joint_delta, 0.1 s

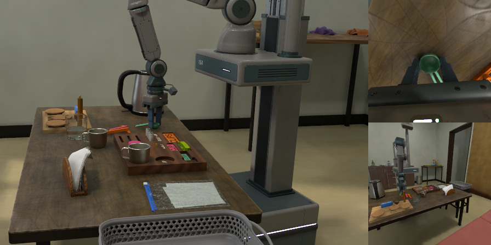R joints 21 68 -7 130 -21 -19 -128, 323 -146 22, 1 0 -100, 83 56 0, 39. Torso joints 438. Base. Camera 985 1555 512, -41 -88 -26, -91 41 4

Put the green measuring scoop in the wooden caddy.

R486482504517513503511495 B500500500
